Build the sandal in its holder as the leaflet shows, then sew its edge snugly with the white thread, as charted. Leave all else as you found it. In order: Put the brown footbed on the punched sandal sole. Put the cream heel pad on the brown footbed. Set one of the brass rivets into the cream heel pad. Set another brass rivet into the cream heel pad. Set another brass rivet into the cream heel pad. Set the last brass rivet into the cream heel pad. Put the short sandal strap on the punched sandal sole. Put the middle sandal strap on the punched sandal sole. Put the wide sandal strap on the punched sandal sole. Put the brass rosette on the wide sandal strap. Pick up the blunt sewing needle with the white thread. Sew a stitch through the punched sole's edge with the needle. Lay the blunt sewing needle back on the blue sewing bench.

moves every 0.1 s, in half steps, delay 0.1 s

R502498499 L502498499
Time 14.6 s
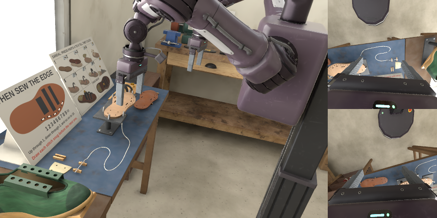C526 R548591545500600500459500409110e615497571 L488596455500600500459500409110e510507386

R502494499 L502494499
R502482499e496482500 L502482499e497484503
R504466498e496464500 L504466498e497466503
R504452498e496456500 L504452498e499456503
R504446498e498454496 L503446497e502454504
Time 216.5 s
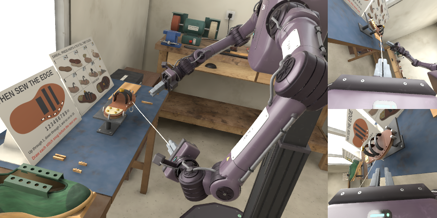C526 R505627540431552450515579560012e610563618 L525621434476515596542413525001e577537374

R499514512531504519500 L523504445495496494500
R499516512530504517500 L515502466
R498516510533502518500 L509498481
R496514511533502518500e491518486 L506498493500500500500
R495512509531504519500e490520483
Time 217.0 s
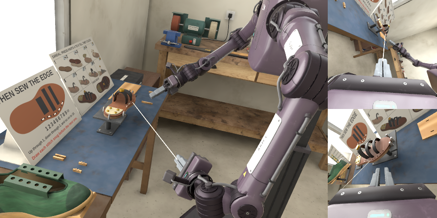C526 R504632543421552468505558581012e611567615 L530623420474521594537412530001e579536374

R493514508531504519500
R493518503531504519500
R490518502531504519500
R487518501533504518500
R484518499533504518500
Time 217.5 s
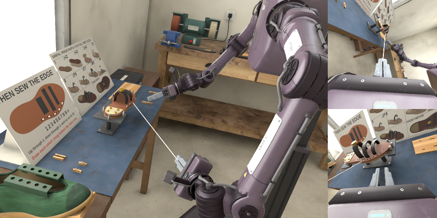C526 R501636544412544485500532595012e608574608 L530623419474521594537412530001e579536374

R483518497531502519500
R483516497532502521500
R485514496531504519500
R494508496518502511500
R500500500
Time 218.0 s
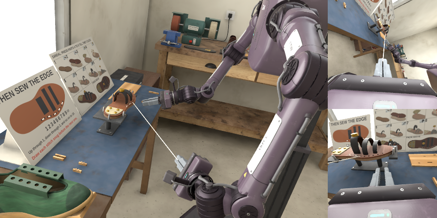C526 R496641543405531499499502600012e603583596 L530623419474521594537412530001e579536374

hold
hold
hold
hold
R501500502
hold
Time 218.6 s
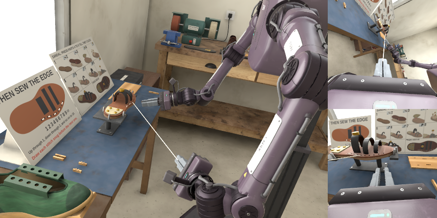C526 R496641543404529500500500600012e602583595 L530623419474521594537412530001e579536374

R502500504
hold
hold
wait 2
L491496524491498500500
L481494553482496499500
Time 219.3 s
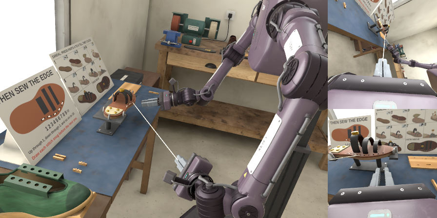C526 R496642544404529500500500600012e602583595 L530623420474522594537412530001e579536374

L474492578473496499500
L472492592468496497500
L471492595466498498500
L471492595466498498500
R502498499 L470492593465496496500
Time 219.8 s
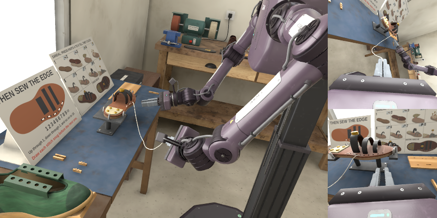C526 R496642544404529500500500600012e602583595 L522621443471546584535423554001e578520372

L470492593465496496500
L470492593466496498500
L469492594466496498500
L469490594466496498500e453578522
L470490591468496497500
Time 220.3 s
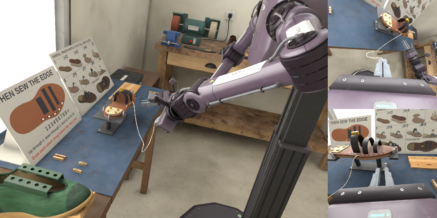C526 R496642544404529500500500600012e602583595 L513619469470570564531443576001e575527373

L468490592466496498500
L470490591465494496500
L470488591466494498500
L470488591466496498500
L470490591466496498500
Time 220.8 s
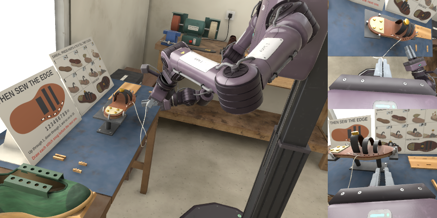C526 R496642544404529500500500600012e602583595 L503617494469587539526469591001e552551392

L470490593466496498500e389492669
L471490590465496496500e397446673
L469488585466494498500e422424669
L470496578478496499500e455432640
L469504567489498501500e478446600
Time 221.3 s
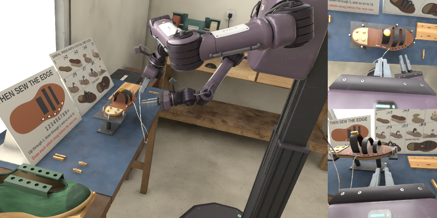C526 R496642544404529500500500600012e602583595 L494614519470595510522497597001e525546436

L471508551e492466574
L475508540e499482555
L486506522
L496500506
hold
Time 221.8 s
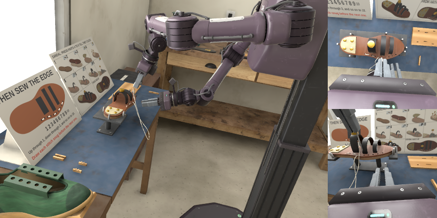C526 R496642544404529500500500600012e602584595 L487616531470595506522500598001e522538455

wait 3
R501498497
hold
hold
R503498497
hold
hold
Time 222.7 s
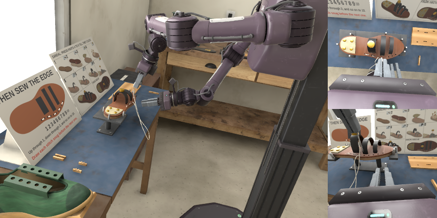C526 R496642544404529500500500600012e602584595 L487616530470595507522500598001e522538454

R477498480 L501506497
R454498462 L501514497499502503500
R456498457 L501514497
R470498459 L501508497
R483498459 L504506498
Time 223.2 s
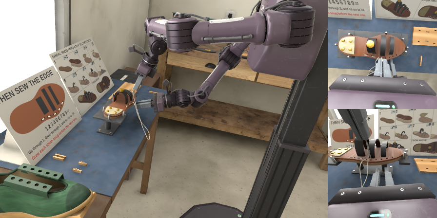C526 R488642536404529499499500600012e597586589 L487619530469595506523501597001e522539455

R492496464 L504508498
R498498477 L504510498
L504510498
L502506499
hold
